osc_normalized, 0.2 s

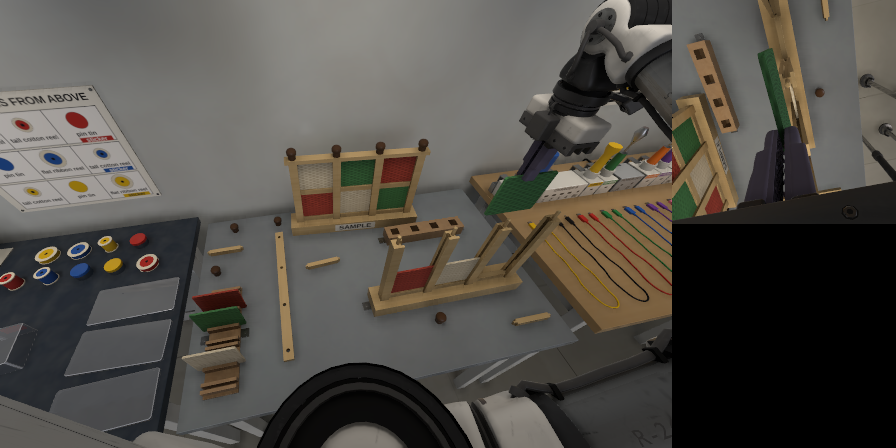R 729 -228 1144, 0 2 -100, -90 -43 -1, 4. Base. Head 14 48. Camera 246 19 1454, 65 16 -74, 24 -97 0

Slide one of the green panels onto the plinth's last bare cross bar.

[0.054, -0.207, 0.043, 0.000, 0.000, 0.000, 1.00, 0.000, 0.000, 0.000, 0.000, 0.000]
